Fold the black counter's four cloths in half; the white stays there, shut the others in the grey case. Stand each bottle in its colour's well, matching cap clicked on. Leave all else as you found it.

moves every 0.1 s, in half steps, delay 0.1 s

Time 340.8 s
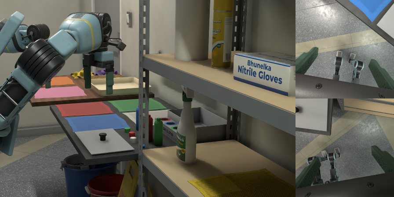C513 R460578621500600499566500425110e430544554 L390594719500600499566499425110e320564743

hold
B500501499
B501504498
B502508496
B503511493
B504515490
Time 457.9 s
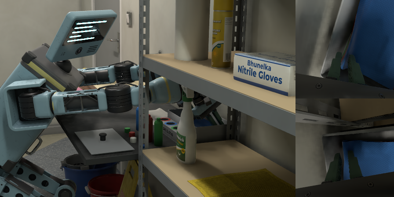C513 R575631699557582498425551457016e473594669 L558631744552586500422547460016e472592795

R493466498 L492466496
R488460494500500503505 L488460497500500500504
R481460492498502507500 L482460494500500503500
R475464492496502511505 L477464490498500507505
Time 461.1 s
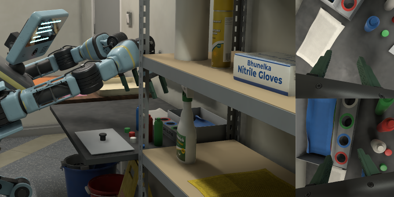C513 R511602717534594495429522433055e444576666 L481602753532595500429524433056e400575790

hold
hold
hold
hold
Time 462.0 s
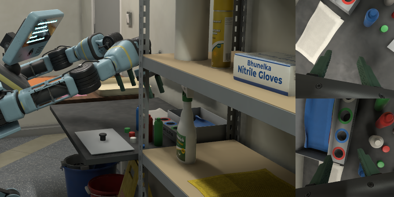C513 R510603718534594495430521432055e443576666 L479603754532595501430524432056e397575789

R468500479500496503500 L487498506497504500505
R433502458499490508500 L473498511496508498511
R419502447499488511500 L466498515494510499500
R419504450499488511500e499504409 L464498513494510499505
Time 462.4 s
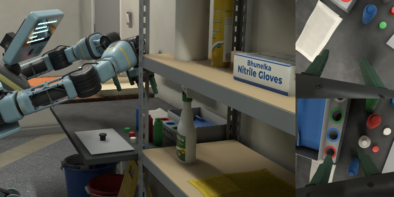C513 R499603711530595497433518428055e445577652 L474602755532595497427523435067e395576797

R422510450499488511500 L466498515493510498500
R423510452497488512500 L464498513493510498506
R428512455497488512500 L464498513494510499500
R433514458498488514500 L464498516494510499505
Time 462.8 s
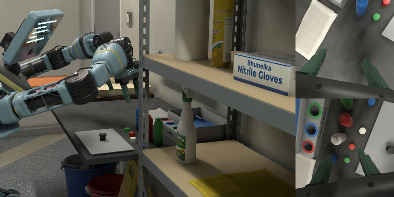C513 R483605701522597497439512422055e443579636 L467602758533594490423521440078e391577808

R440516461498488514500 L464498516494510499500
R446518464497488512500e489510455 L466498515493510501506
R449518469499488511500e490508462 L464498513493510501500
R453516471499488511500e491510466 L464498513494510499505
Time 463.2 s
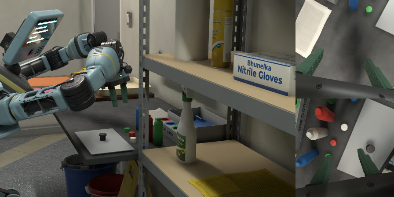C513 R471609693514599498445506416055e441582626 L459602762533593483419519445089e386580817

R460520473499488511500e492514468 L464498513493510498500
R466524473500490510500 L466498515493510498506
R468528477501492507500 L464498516494510499500
R471534480501492507500 L463498514494510499505
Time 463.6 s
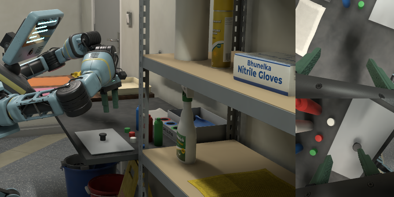C513 R463614688508600499452503413055e439585619 L451601765533591476415518450100e380582825

R473538483501492507500 L464498513494510499500
R476540483501492507500 L464498513494510499506
R480544485501492507500 L464498513494510499500
R486546488501492507500 L466498515494510499500
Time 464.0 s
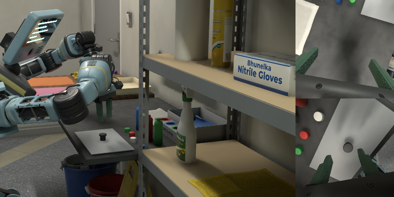C513 R457622684503600500457501410055e438590613 L443600768532590470412516456110e375585831

R492532493499496506500 L478498510494508499500
R498512497 L491500505
hold
hold
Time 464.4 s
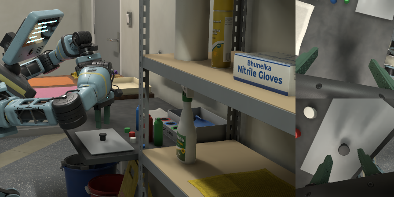C513 R456627683500600500459500409055e437592612 L440600769531589467410516458110e372587834

R500514503
R498528504500500500497
R500532503
R498528501e498506494
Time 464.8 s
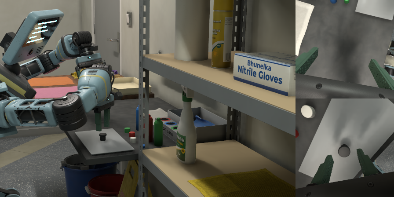C513 R456631684500600500459500409052e438594612 L440600769531589467410516458110e372587834

R498526501e497502493
R500524503
R500522503
R500520503500500500496 L500500500
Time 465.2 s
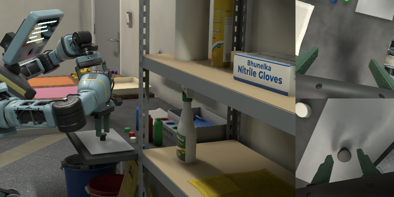C513 R456636684500600500459500409052e437595611 L440600769531589467410516458110e372587834

R500518500
R500516500500500500496
R500512500
R500510500
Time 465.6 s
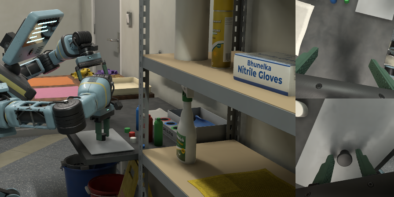C513 R456640684500600500459500409047e437597611 L440600769531589467410516458110e372587834

hold
hold
R500500500500500500460
R500500500500500500460
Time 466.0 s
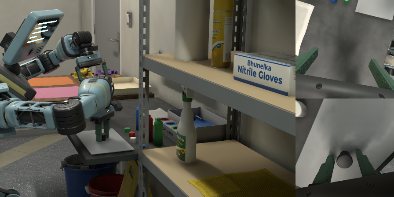C513 R456640684500600500459500409033e437597611 L440600769531589467410516458110e372587834

R500500500500500500467
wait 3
R500492500
R500486500
R500482500
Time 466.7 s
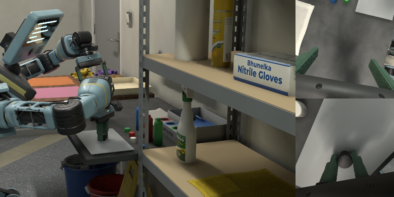C513 R456640684500600500459500409029e437597611 L440600769531589467410516458110e372587834

R498480501
R498476501
R500474503
R501472504
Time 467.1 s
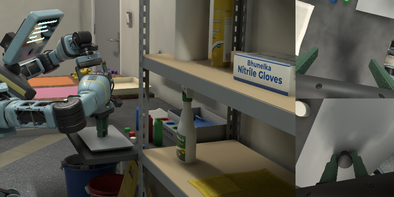C513 R456635684500600500459500409029e438595611 L440600769531589467410516458110e372587834

R502470506
R503468507
R504466512
R505464516
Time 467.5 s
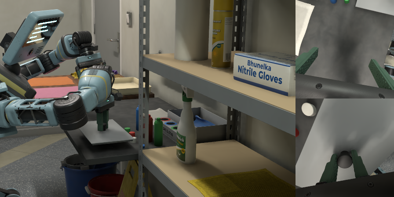C513 R456629686500600500459500409029e439592614 L440600769531589467410516458110e372587834

R507462518
R509458524
R510456525e508472529 Le500498500
R511452527e506464533
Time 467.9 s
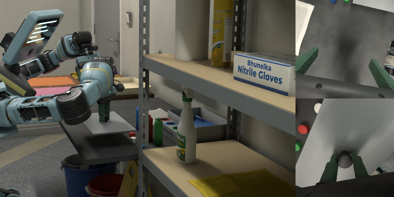C513 R458620690500600500459500409029e441588620 L440600769531589467410516458110e372586834

R511450530e501454530
R513450533e502456537
R512450531e503464539
R508468519
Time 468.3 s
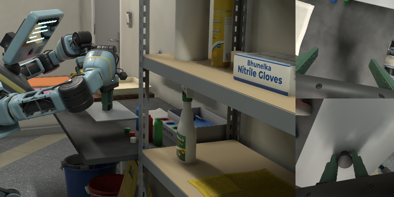C513 R461610697500600500458500409029e441579628 L440600769531589467410516458110e372587834

hold
hold
hold
B501500500
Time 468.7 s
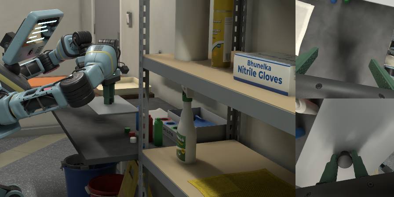C513 R462607698500600500458500409029e442578629 L440600769531589467410516458110e372586834

B506503500
B515508500
B527514500
B538520500
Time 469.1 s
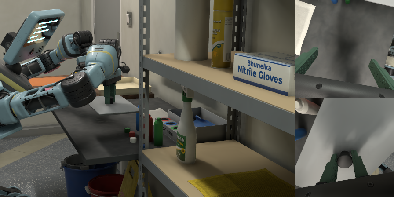C513 R464607701501600500458500409029e446578634 L443600772531589467410516458110e377586839

B546524501
B552527501
B556529500
B557530500
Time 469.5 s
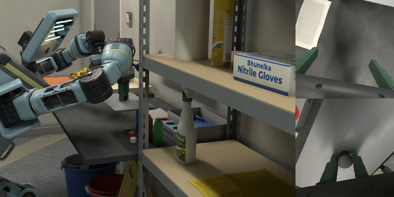C513 R480607719500600500459500409029e462578652 L458600790531589467411516458110e393586857

B556529500
B553527501
B547524501
B540521500
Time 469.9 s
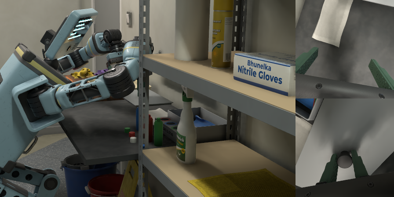C513 R498607739500600500459500409029e480578672 L477600810531589467411516458110e410586877

B531516500
B520511500
B509505500
hold
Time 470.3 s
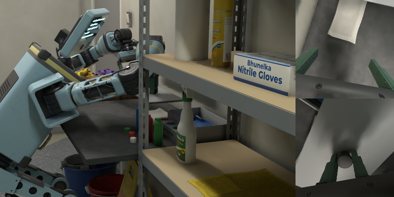C513 R507608750500600499459499409029e487578680 L486601821531589467410515458110e417586885

hold
hold
hold
hold
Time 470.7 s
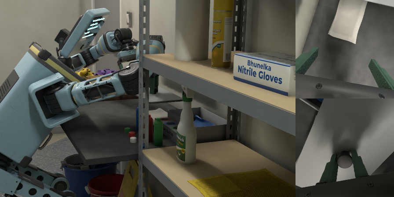C513 R507607749500600500459500409029e487578680 L485600820531589467411516458110e417586885

hold
R522504485
R544510472
R552514466
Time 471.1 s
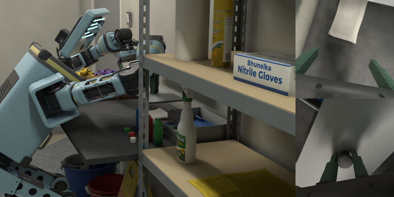C513 R510608747500600500459500409029e487580679 L485600820531589467411516458110e417586885

R549514466
R549512466
R549512466
R549512466
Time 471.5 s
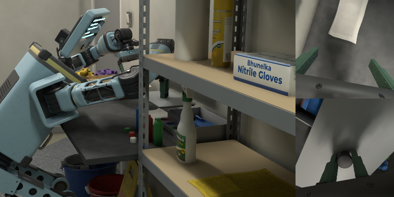C513 R521611740500600500459500409029e487583676 L485600820531589467411516458110e417586885

R547510465
R547510465e499500496
R547510465
R545508464
